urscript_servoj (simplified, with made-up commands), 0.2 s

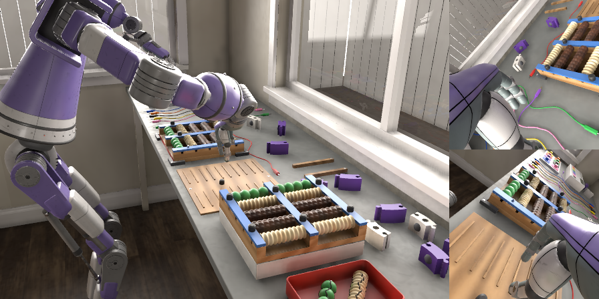R joints 77 63 -79 93 110 -56 -75, 424 -232 80, 1 0 -100, 0 100 0, 20, tips 15 22 125, 15 71 125, 6 44 74, -10 41 66. L joints 58 107 -63 126 96 -25 -14, 350 358 196, 0 0 -100, -86 51 0, 61, tips 15 -9 124, 21 -85 125, 4 -85 125, -12 -85 122. Torso joints 467. Base. Camera 41 -1385 611, 29 87 -39, 95 -32 -1
right: servoj([1.3382, 1.0915, -1.3731, 1.6313, 1.9251, -0.9698, -1.3162])
right: rq_move(201)
right: set_thumb([0.015, 0.022, 0.125])
right: set_index([0.015, 0.071, 0.125])
right: set_middle([0.006, 0.044, 0.074])
right: set_ring([-0.010, 0.041, 0.066])
left: servoj([1.0110, 1.8686, -1.1003, 2.2007, 1.6768, -0.4319, -0.2498])
left: rq_move(94)
left: set_thumb([0.015, -0.009, 0.124])
left: set_index([0.021, -0.085, 0.125])
left: set_middle([0.004, -0.085, 0.125])
left: set_ring([-0.012, -0.085, 0.122])
set_torso([0.467])
set_base([0.000, 0.000, 0.0000])

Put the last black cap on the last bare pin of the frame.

right: servoj([1.2723, 1.1429, -1.3594, 1.5940, 1.9769, -0.9669, -1.4397])
right: rq_move(202)
right: set_middle([0.006, 0.043, 0.074])
right: set_ring([-0.010, 0.041, 0.065])
left: servoj([1.0111, 1.8676, -1.0986, 2.1997, 1.6756, -0.4341, -0.2486])
left: rq_move(93)
left: set_ring([-0.012, -0.084, 0.122])
